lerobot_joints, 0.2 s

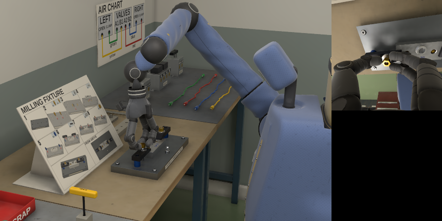R joints 134 10 -98 107 -68 46 -57, 538 173 73, -11 9 -99, -32 -95 -5, 16, tips 0 -22 159, 15 15 158, -15 17 160. Torso joints 306. Base. Camera 134 1724 766, 19 -92 -33, -98 -21 2
{"j1.pos": 133.9, "j2.pos": 10.0, "j3.pos": -97.5, "j4.pos": 107.0, "j5.pos": -67.9, "j6.pos": 46.4, "j7.pos": -56.6, "grip.pos": 10, "thumb_x.pos": 0.0, "thumb_y.pos": -22.0, "thumb_z.pos": 158.7, "index_x.pos": 15.2, "index_y.pos": 14.8, "index_z.pos": 158.4, "middle_x.pos": -15.2, "middle_y.pos": 17.5, "middle_z.pos": 159.7, "t1.pos": 306.4, "forward.pos": 0.0, "left.pos": 0.0, "turn_left.pos": 0.0}

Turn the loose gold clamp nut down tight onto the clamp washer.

{"j1.pos": 138.6, "j2.pos": 7.0, "j3.pos": -101.9, "j4.pos": 106.5, "j5.pos": -65.9, "j6.pos": 48.5, "j7.pos": -80.1, "grip.pos": 16, "thumb_x.pos": 0.0, "thumb_y.pos": -24.0, "thumb_z.pos": 158.7, "index_x.pos": 15.2, "index_y.pos": 21.5, "index_z.pos": 159.4, "middle_x.pos": -15.2, "middle_y.pos": 22.4, "middle_z.pos": 159.7, "t1.pos": 307.9, "forward.pos": -0.1, "left.pos": 0.0, "turn_left.pos": 0.0}
